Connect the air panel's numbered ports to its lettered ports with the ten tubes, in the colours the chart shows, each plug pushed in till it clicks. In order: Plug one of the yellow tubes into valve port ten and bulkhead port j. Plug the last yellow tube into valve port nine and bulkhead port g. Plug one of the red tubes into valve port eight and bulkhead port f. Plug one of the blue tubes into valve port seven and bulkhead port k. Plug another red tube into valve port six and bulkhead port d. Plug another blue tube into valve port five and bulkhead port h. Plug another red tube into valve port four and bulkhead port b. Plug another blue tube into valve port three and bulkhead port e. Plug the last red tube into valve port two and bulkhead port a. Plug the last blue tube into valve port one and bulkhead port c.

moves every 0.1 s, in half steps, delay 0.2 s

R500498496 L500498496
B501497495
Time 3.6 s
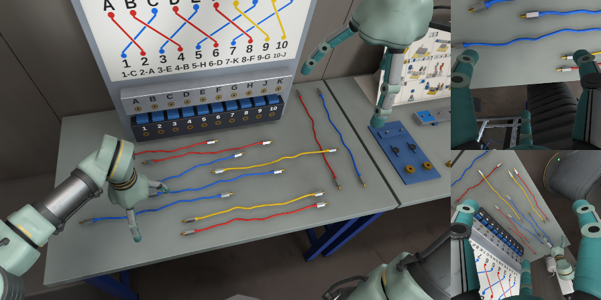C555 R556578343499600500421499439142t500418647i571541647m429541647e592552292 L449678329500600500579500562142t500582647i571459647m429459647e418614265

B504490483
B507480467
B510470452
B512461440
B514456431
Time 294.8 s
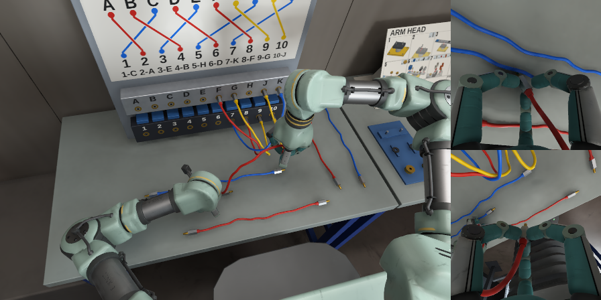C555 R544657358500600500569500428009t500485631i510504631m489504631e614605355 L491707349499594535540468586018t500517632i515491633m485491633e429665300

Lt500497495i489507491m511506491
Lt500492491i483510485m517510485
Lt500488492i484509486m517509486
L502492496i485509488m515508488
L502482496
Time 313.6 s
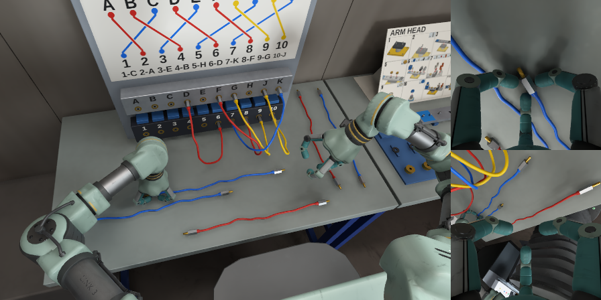C555 R563665357454589496552523417042t500471633i525515633m475515633e650646342 L450712352486599497476500597027t500523632i518490632m482490631e419648296

Lt500496500i497502500m502501501
Lt500495500i496502500m503502501
Lt500495500i495502500
Lt500496500i496502500m504502500
Lt500501500i501500500m504502500
Lt500500499i499501499m501500499
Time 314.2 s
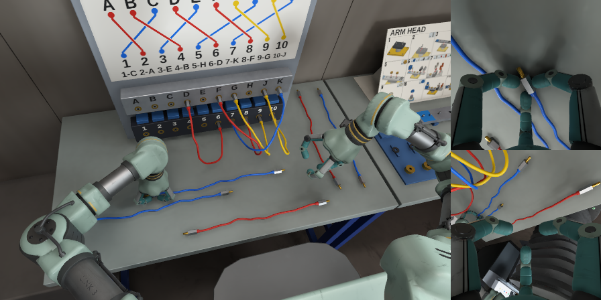C555 R563665357454589496552523417042t500471633i525515633m475515633e650646342 L450711352487599497476500597019t500518633i515491633m484491633e419648296

Lt500498498i497503497m503502498
Lt500496498i495503497m503502497
L500496498m503503498
L500486498
L496474496502500500500i498503499
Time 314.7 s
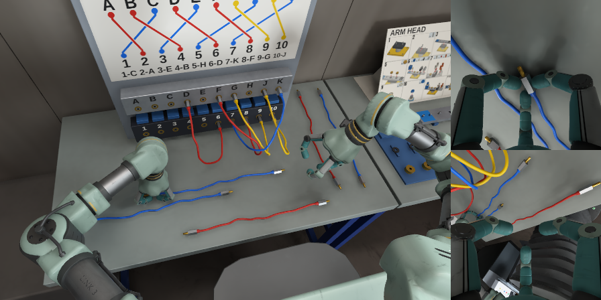C555 R563666357454589496552523417042t500471633i525515633m475515633e650646342 L450712352486599497476500597017t500518632i513492631m486491632e419648296

L477456492504500502500t500496498
L448442485508500503500i498503499m502503499
L403432473514500503500
L360428461518500504500t500495498i498504498m503503498
L322428451523498506500
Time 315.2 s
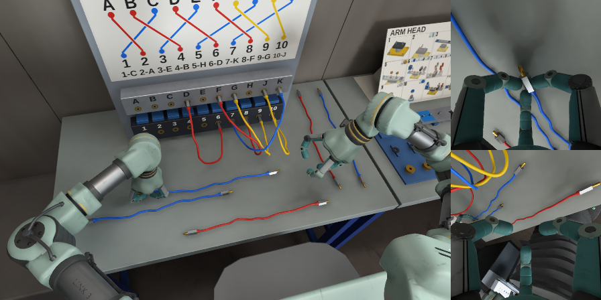C555 R563666357454589496552523417042t500471633i525515633m475515633e650646342 L442702351485599501476495597014t500517632i511492632m487493631e413642289

L304428446525500508500i497505498m503503498
L302424447527500507500m503504498
L317414451527500507500
L356388462529500509500
L401362471529500509500t500494497
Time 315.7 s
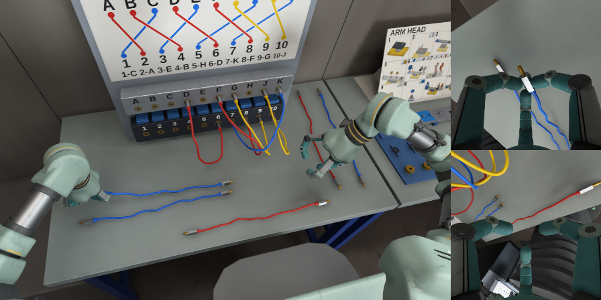C555 R563665357454589496552523417042t500471633i525515633m475515633e650646342 L405688341481597517477478595014t500517632i511492632m488493632e403638265

L462330486529500507500i497506497
L512306497527500507500
L555294509527500507500m503505497
L580292514527500507500t500494496i497506496
L594296517527500505500
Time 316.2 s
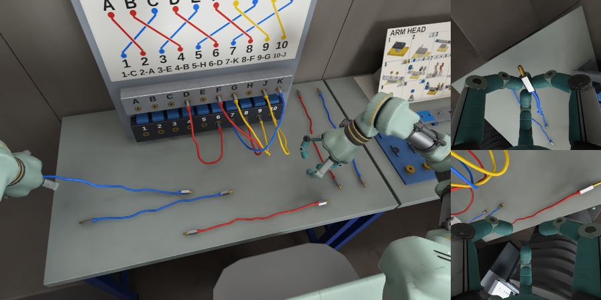C555 R563665357454589496552523417042t500471633i525515633m475515633e650646342 L390654337476589538478457588014t500517633i511493632m488493632e400630250

L602300516527500505500
L610310514527500505500
L619328505525500506500
L638362491518500504500
L655398477512500503500
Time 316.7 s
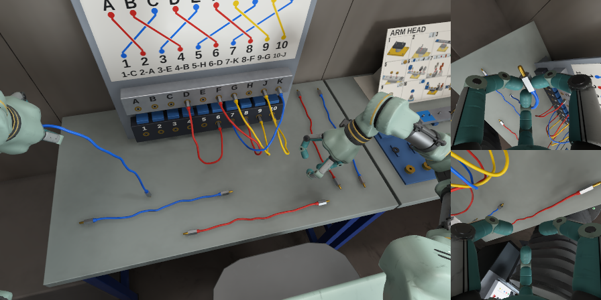C555 R563666357454589496552523417042t500471633i525515633m475515633e650646342 L411610342472578555481439577013t500517633i511493632m488493632e403613262

L674438469e550386515
L684464468i498506497m502505497e562380514
L693484480
L696492495
L698496513500502498500
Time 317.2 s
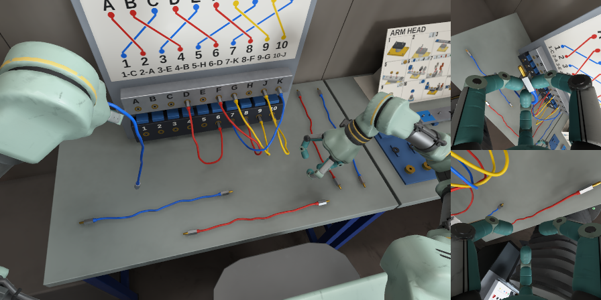C555 R563665357454589496552523418042t500471633i525515633m475515633e650646342 L451592338470573561482433572013t500517633i511493632m488493632e417582268

L699496523
L698498527
L691498526e656434577
L665498520e641454567
L630500516e615474551
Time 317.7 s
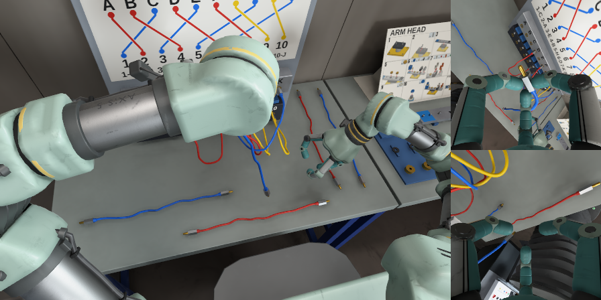C555 R563666357454589496552523417042t500471633i525515633m475515633e650646342 L491592342470574561482433572013t500518633i511493632m488493632e440564281

L577508509e570492534
L532522501e526506524
L493544495e488520523
R494496497 L471568491
R492498497 L457588488
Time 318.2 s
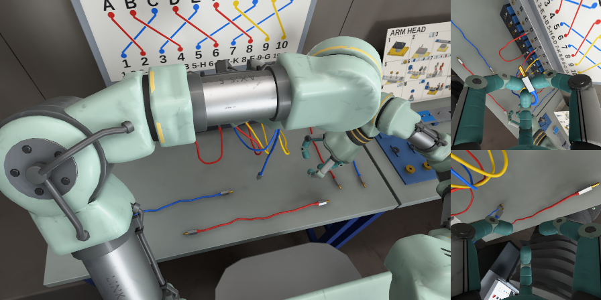C555 R563666357454589496552523417042t500471633i525515633m475515633e649646342 L513594346470574561482433572013t500518633i511493632m488493632e463557290

R483502494 L449594487498500498500
R465508489 L434586486494500499500
R444512483 L420570484490500497500
R422518479 L400550481485500495500
R407522477e415528540 L387532479482500496500
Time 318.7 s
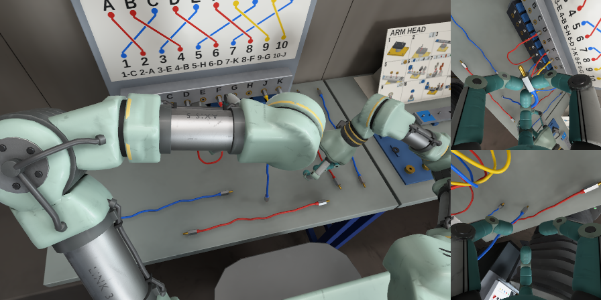C555 R560667356454589496552523417042t500471633i525515633m475515633e648647343 L503613344471575560482434573013t500518633i511493632m488493632e453564294

R403522475 L383522479480500496500
R411522476 L390514480480500496500e410564460
R436516482 L410512485484500496500
R459510488 L432506486488500497500
R481502494 L463502491
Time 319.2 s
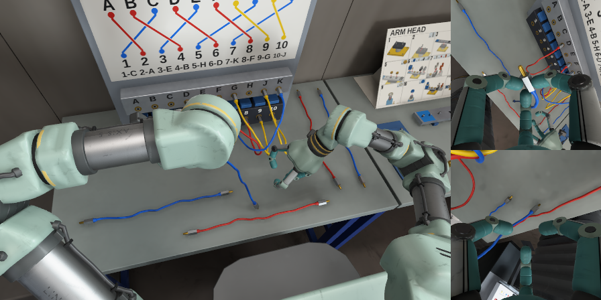C555 R539672351455589496552523417042t500471633i525515633m475515633e628652352 L477621339475584548480447582013t500518633i511493632m488493632e427580285

hold
hold
Lt500493496i499506498
hold
hold
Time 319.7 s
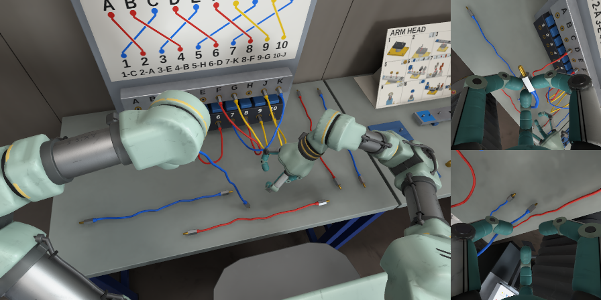C555 R536673350454589496552523417042t500471633i525515633m475515633e626653353 L472622338475586545480450584013t500518633i511493632m488493632e424583283

R495512494501504494500
R491530489501508488500
R484558481502512480500
R478580478503516472500
R471598475505520465500
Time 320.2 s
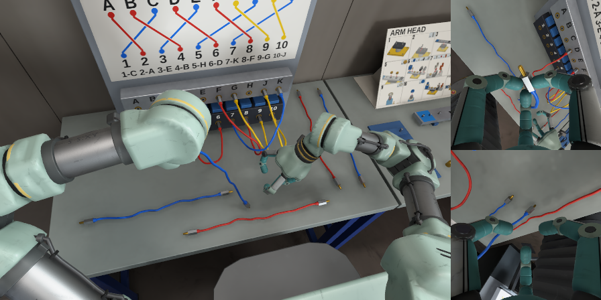C555 R535676349458591498550521416042t500471633i525515633m475515633e624652353 L472622338475586545480450584013t500517633i511493632m488493632e424582283

R467602475507522463500e413520514
R464594477505520469500
R460578484506514475500
R459554492503508486500
R462536498503504492500
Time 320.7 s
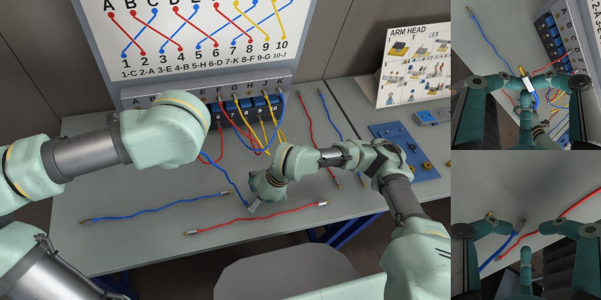C555 R529698345482598505541512410042t500471633i525515633m475515633e608656356 L472622338475586545480450584013t500517633i511493632m488493632e424582283

R468520501
R478512500
R488504501
R496500498
hold
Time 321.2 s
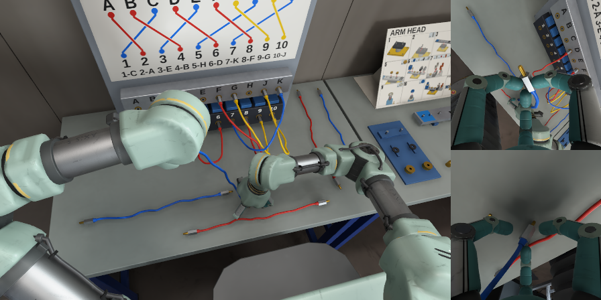C555 R522705345488599507540512409042t500471633i525515633m475515633e597659356 L472622338475586545480450584013t500517633i511493632m488493632e424582283

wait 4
R504498500
hold
hold
hold
Rt500505500i496498500m504498500
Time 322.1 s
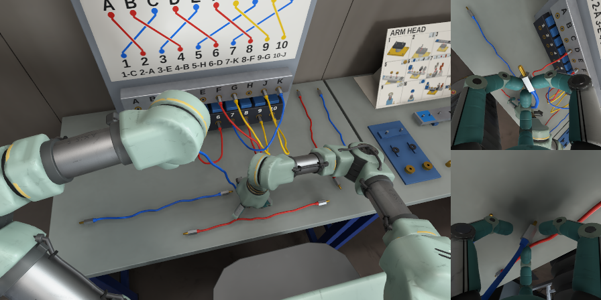C555 R522706345487599507540512409042t500471633i525515633m475515633e597659356 L472622338475586545480450584013t500517633i511493632m488493632e424582283

Rt500513500i489494500m510494500
Ri489494500m510494500
Rt500510500i489493500m511494500
Rt500508500i495497500m509495500
Rt500506500i495497500m505497500
Rt500498498i496498497m503498497
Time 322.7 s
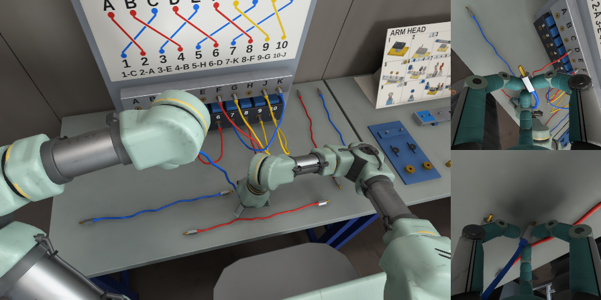C555 R522706345487599507540512409019t500483633i515509633m484509633e597659356 L472622338475586545480450584013t500517633i511493632m488493632e424582283

Rt500502495i488493491m509494491
R502496498t500507492i483490485m515491486
R502488498t500510492m515492487
R502478498t500511493
R506462501500498500500m515493489 Lt500493495m501505498
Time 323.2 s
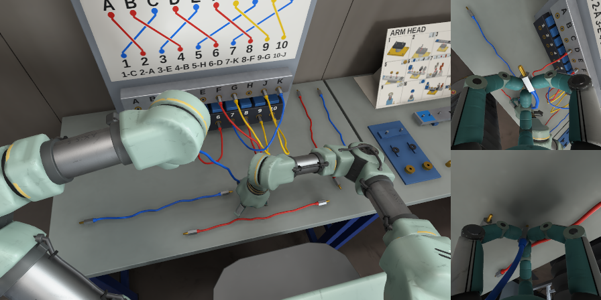C555 R522705345487599507540512409010t500485631i510505631m489505631e597659356 L472622338475586545480450584013t500517633i511493632m488493632e424582283

R515448505498496500500i485492488 L504500498498500500500
R529432513498490496500i485491487e519450512 L508516499496500500500
R544426520497486494500m515492488 L516538502492500499500
R557420529497480492500 L527574505486500497500
R563420532497478490500 L537604509480500496500
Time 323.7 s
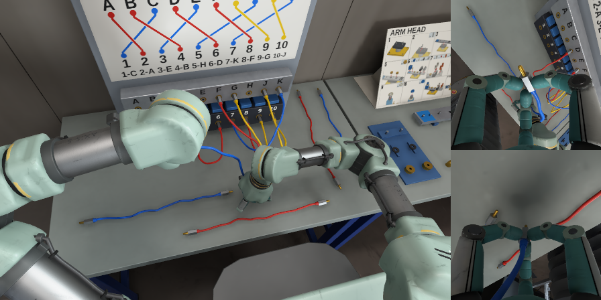C555 R524697346488599506542511410009t500486630i510506631m489506631e598652358 L472623338475586545479450584013t500518632i511493632m488493632e424583283

R568418536497476490500 L543628512475500494500
R570420536497476488500 L547638512475500494500
R568420534497476488500 L547644512473500493500e524596586
R565424532497476490500 L547644510473500493500e528606582
R555434527497480492500 L547646512473500493500
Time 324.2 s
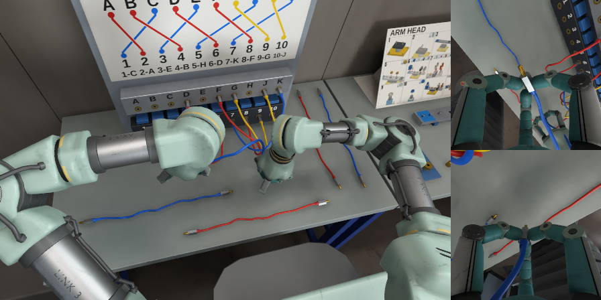C555 R539678354494600502559505419009t500486630i510505631m489506631e611633359 L481649341478593529478466591013t500518632i511493632m488493632e429596300

R542450520497484492500 L547644512473500493500
R525468510497490494500 L547646512473500493500
R513482505 L545642510475500492500
R504492500 L539634508477500494500
L533618507482500496500e531610525
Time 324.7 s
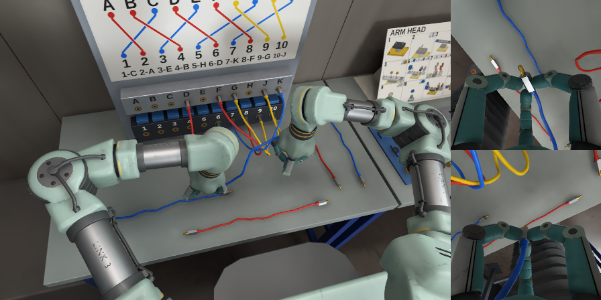C555 R549667359499600500569500427009t500486630i510505631m489506631e617625358 L490679343483598510476486596013t500518632i511493632m488493632e434616313

L522596504488500497500
L512572501
Ri486490487 L504548500
L502528498
L500514498
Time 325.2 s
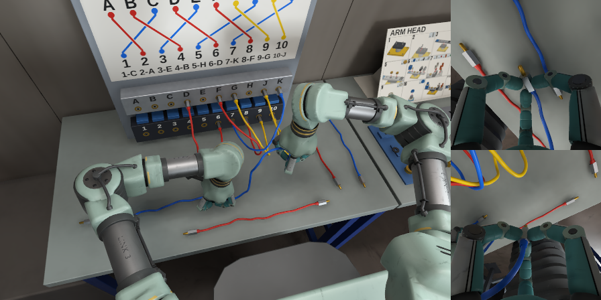C555 R549666360500600500569500428009t500486630i510505631m489506631e617624358 L497705344486599497476500597013t500518632i511493632m488493632e441637319

hold
hold
hold
Rm514491489
hold
hold
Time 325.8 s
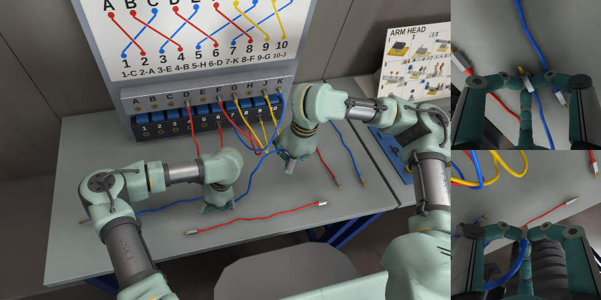C555 R549667360500600500569500428009t500486630i510505631m489505631e617625358 L497709344486599497476500597013t500518632i511493632m488493632e441641319

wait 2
Lt500496498i499503499m501502499
Lt500501500i499500500m501500500
L496496498t500502500i501499500m499499500
L496496496t500503500i503499500m497499500
Rt500510494i486489487 L494498497t500504499i504498499m495498500
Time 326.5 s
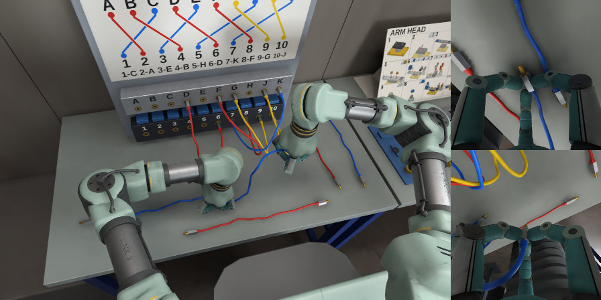C555 R549667360500600500569500428009t500486630i510505631m489505631e617625358 L497709344486599497476499597014t500518633i511493633m488493632e441641318

L494496497t500508500i510495500m491496500
R500496498 L489488495t500510500i513493500m489494501
R500492498 L483474494500502498500t500506501i510495501
R502482498 L473450489503506490500
R506472497 L466426483506514479500
